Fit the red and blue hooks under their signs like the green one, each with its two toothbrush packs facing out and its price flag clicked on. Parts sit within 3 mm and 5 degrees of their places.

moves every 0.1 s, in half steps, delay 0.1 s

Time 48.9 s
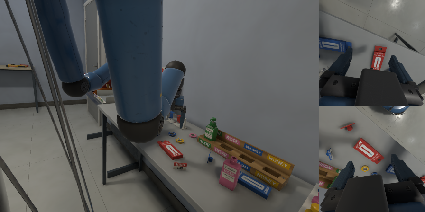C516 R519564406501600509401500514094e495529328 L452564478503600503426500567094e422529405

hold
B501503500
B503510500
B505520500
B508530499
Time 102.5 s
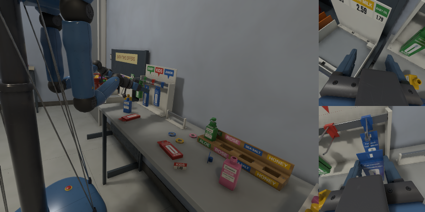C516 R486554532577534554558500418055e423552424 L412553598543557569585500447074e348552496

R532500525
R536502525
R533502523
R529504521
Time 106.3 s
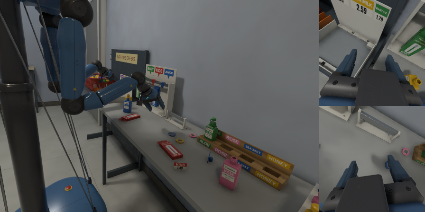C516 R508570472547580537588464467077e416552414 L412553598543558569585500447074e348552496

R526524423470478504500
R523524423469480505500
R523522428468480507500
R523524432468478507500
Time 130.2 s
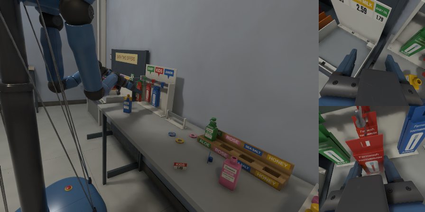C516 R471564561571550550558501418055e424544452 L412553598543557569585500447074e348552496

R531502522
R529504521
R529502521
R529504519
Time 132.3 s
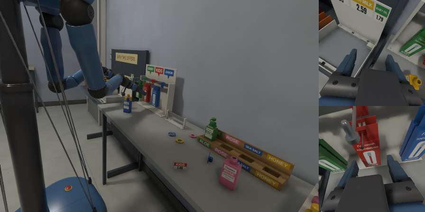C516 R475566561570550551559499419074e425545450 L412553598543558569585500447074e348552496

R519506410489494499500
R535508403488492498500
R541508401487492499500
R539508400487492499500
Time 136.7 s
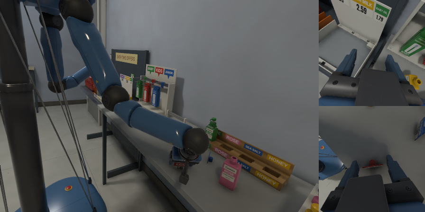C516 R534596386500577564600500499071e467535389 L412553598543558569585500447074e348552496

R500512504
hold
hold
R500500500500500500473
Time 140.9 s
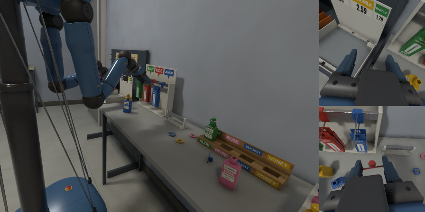C516 R485537521558569544569487429051e430548441 L412553598543558570585500447074e348552496

R465480597506510510500
R467482598506510510500
R468484599504510509500
R469488595504510509500
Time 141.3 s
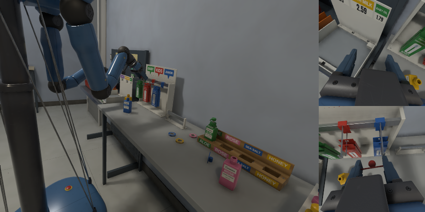C516 R477533543557572541563495423051e430540461 L412553598543558570585500447074e348552496

R473490588504508509500
R480492567503506506500
R488494541501504505500
R495498518
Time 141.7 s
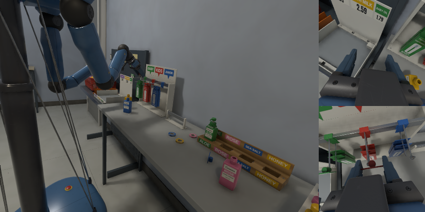C516 R472531560555574539558499418051e430532473 L412553598543558569585500447074e348552496

hold
hold
hold
hold
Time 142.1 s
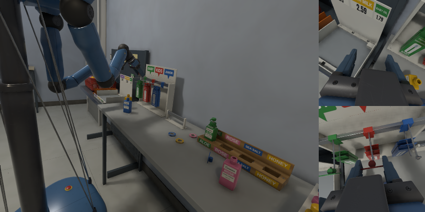C516 R471531561554574539558500418051e430532473 L412553598543557569585500447074e348552496

hold
R500502500
R500508500
R500512500501500498500
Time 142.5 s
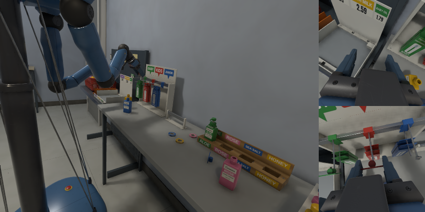C516 R471531562554574539558500418051e430532473 L412553598543558569585500447074e348552496

R500516500
R498518499
R500514500
R500510500
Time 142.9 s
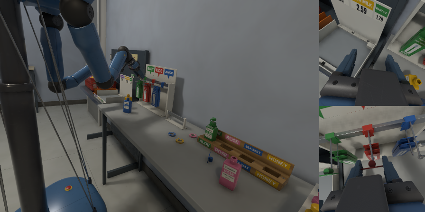C516 R471535562555574539558500418051e429533471 L412553598543558569585500447074e348552496

R501506498
hold
R500500500
hold
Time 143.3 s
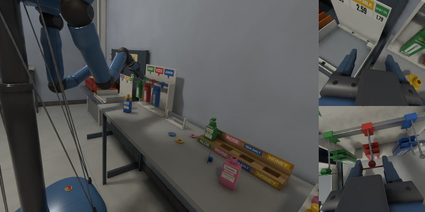C516 R472536562555574539558500418051e429534471 L412553598543558569585500447074e348552496

hold
R500504500
R500510500
R500516500
R500522500
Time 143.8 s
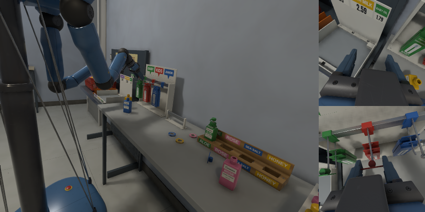C516 R472537562555573539558500418051e429534470 L412553598543557569585500447074e348552496

R501526498
R501526498
hold
hold
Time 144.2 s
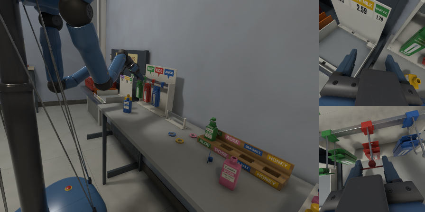C516 R472539562556572541558501418051e429535469 L411553598543557570585500447074e348552495

R502518501
R502510501
R500500500
R500492500
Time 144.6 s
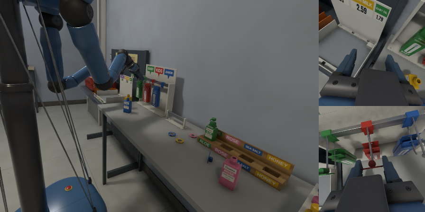C516 R472538562556573540558500418051e429535469 L412553598543557570585500447074e348552495

R500488500
R500486500
R498488499
hold
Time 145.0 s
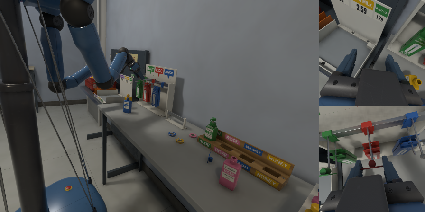C516 R472536562554574539558500418051e429533471 L412553598543558569585500447074e348552496

hold
R498498499
R498502499
R498504499
R501504498500500500521
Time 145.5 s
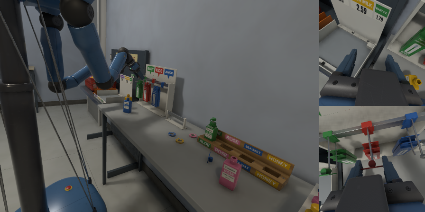C516 R472536562555574539558500418051e429534471 L412553598543557569585500447074e348552496

R501504498
R500504500500500500500
hold
hold
hold
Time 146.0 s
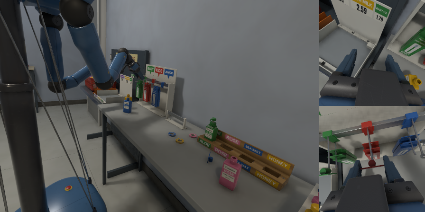C516 R471537562555574539558500419070e429534470 L412553598543558569585500447074e348552496

R499498497
R494490494
R489480491
R484466484
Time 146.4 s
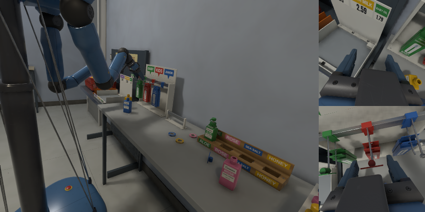C516 R471536561555574539558500419072e429534470 L412553598543558569585500447074e348552496

R483456474
R497468457503500499500
R516486440504502500500
R538506425510506499500
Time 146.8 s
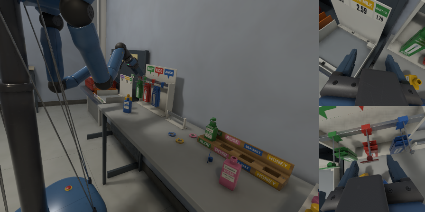C516 R469529553555573540558501419072e429536467 L412553598543558569585500447074e348552496

R555516416517510498500
R559522414523514500500
R559522414525516501500
R559524414525516501500
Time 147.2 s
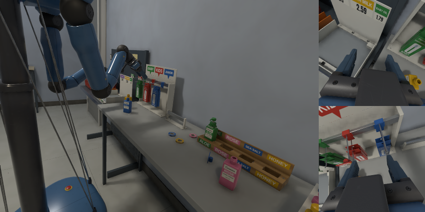C516 R481532535559567546551513415072e430546447 L412553598543558569585500447074e348552496

R559524414525516501500
R558524415522516501500
R558526415521516503500
R559528414520516505500
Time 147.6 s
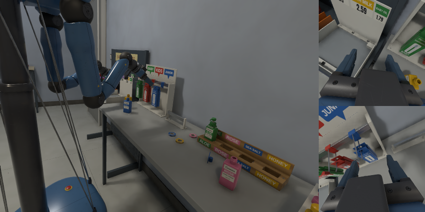C516 R494537516564559550540530413072e427551427 L412553598543557569585500447074e348552496

R560530415519518504500
R559530416516518504500
R558532415515518506500
R560532415512518507500
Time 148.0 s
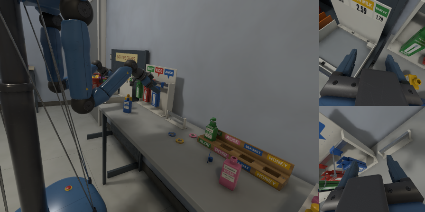C516 R507544497568555549528543414072e420552415 L412553598543557569585500447074e348552496

R560534415508518507500
R559536416505518507500
R559538416504518509500
R559540414499520509500
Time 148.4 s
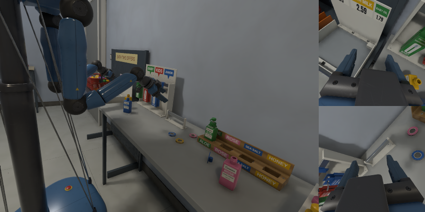C516 R520552478571556544513550415072e417552414 L412553598543557569585500447074e348552496

R559540414496520507500
R559540414493520508500
R560540415491520508500
R560542415488520509500
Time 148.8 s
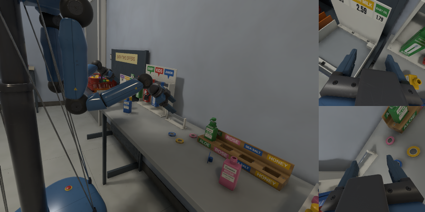C516 R533561458572561531497548413072e420552416 L412553598543557569585500447074e348552496

R558542415486520508500
R556542414483520506500
R557542413478520506500
R560542412476518505500
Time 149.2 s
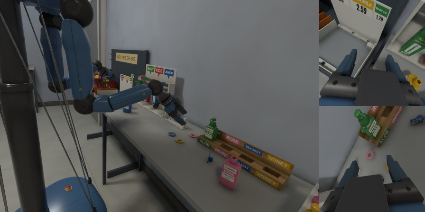C516 R546571439572568513481538409072e429551418 L412553598543558569585500447074e348552496

R557540413475518504500
R557540413472520505500
R557540413470518504500
R555536416469516501500
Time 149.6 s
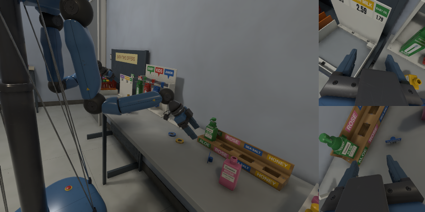C516 R559580419570571490467519407072e441550418 L412553598543558569585500447074e348552496

R549532422472514500500
R538524441478512499500
R524514466484508500500
R511504485
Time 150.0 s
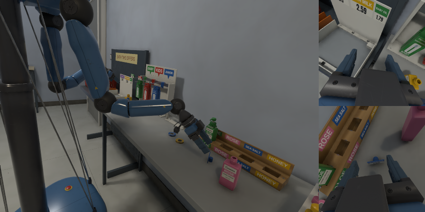C516 R569588404567568471458502409072e450547418 L412553598543558569585500447074e348552496

hold
hold
hold
hold
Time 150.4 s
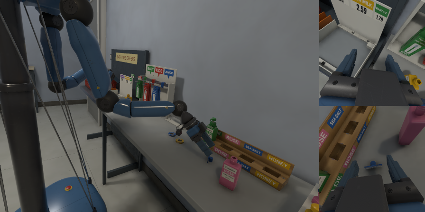C516 R569588403567567469458500409072e450547418 L412553598543557569585500447074e348552496

R503506499
R503516499
R505526499
R508534498
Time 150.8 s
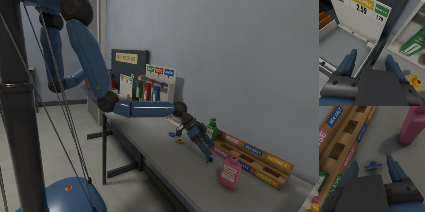C516 R570590403567567469458500409072e451547418 L412553598543558569585500447074e348552496

R509534496
R506530497
R504520498
R503512499
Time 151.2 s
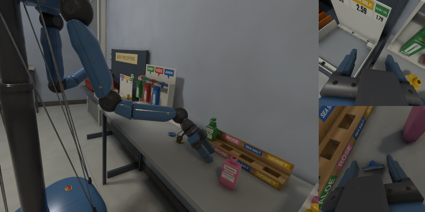C516 R572597402567567469458500409072e453546418 L412553598543558569585500447074e348552496

hold
hold
R500498500500500500471
hold
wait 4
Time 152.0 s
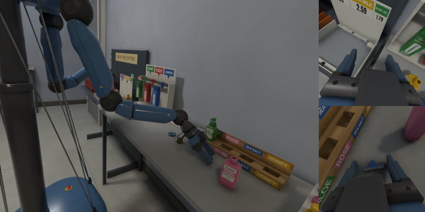C516 R572598402567567469458500409072e454546418 L412553598543558569585500447074e348552496

hold
hold
hold
hold
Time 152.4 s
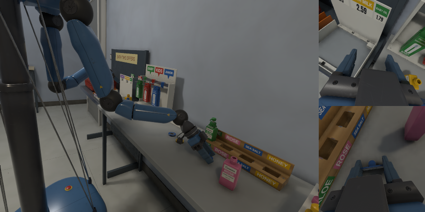C516 R572598402567567469458500409051e454546418 L412553598543558569585500447074e348552496

hold
R498500499500500500490
hold
R500500500
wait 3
R500490500
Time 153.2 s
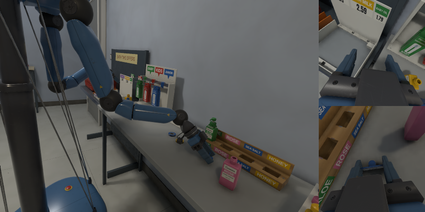C516 R572598402567567469458500409051e454546418 L412553598543557569585500447074e348552496

R497478505501498498500
R488466521505492499500
R478456538508486498500
R466450559512478495500
